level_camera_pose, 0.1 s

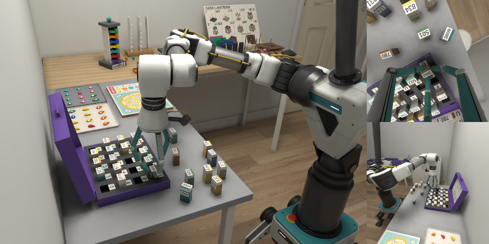R -68 540 676, -2 100 0, -58 -1 -81, 19, tips 0 -17 199, 13 7 198, -14 7 199. Base. Camera 594, 1 49 87, 100 -3 0
R483635419498600500442499419019t500500500i500500500m500500500 B500500500

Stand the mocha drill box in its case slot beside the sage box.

R483635419498600500442499419020t500499500i501500500m499500500
